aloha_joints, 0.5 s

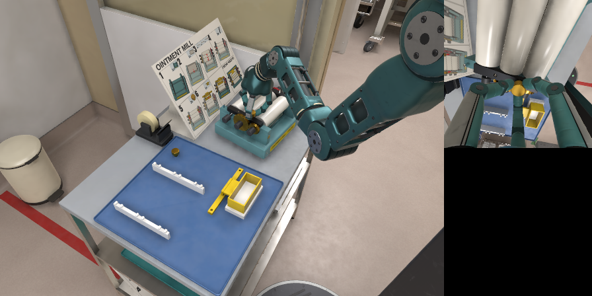R joints 4 19 89 18 -68 161, 562 6 157, 4 8 -100, -96 -27 -6, 19, tips 0 -17 151, 15 9 151, -17 10 153. Torso joints 829. Base. Camera -151 412 825, 64 -27 -72, -39 -92 0
[0.078, 0.337, 1.556, 0.312, -1.193, 2.803, 0.13, 0.000, -0.017, 0.151, 0.015, 0.009, 0.151, -0.017, 0.010, 0.153, 0.829, 0.000, 0.000, 0.000]

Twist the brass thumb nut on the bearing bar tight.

[0.132, 0.383, 1.478, 0.574, -1.325, 2.373, 0.15, 0.000, -0.019, 0.151, 0.017, 0.009, 0.151, -0.018, 0.011, 0.153, 0.829, 0.000, 0.000, 0.001]
